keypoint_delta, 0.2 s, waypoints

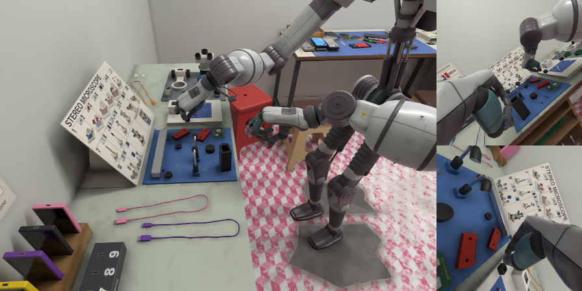R -130 602 888, -24 87 42, -87 0 -49, 0, tips 22 47 153, 25 67 155, 9 54 93. L 125 532 647, -42 91 8, 89 42 -18, 0, tips 24 -48 133, 28 -65 136, 9 -55 85. Base. Camera 1478, 0 65 76, 100 1 0

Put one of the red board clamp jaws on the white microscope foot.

R505490503505506493493506481t499489500i498513500m500500500 L500500500t500498499i500502499m500500500 B500500500
